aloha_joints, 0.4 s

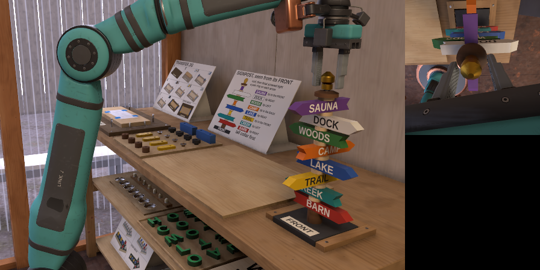R joints 42 8 69 1 103 134, 545 -437 1168, 1 1 -100, 6 -100 -1, 46. Camera -241 -982 1288, 61 75 -26, 78 -62 1
[0.739, 0.136, 1.198, 0.011, 1.803, 2.345, 0.41]

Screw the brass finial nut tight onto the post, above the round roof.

[0.738, 0.134, 1.202, 0.007, 1.799, 1.338, 0.41]
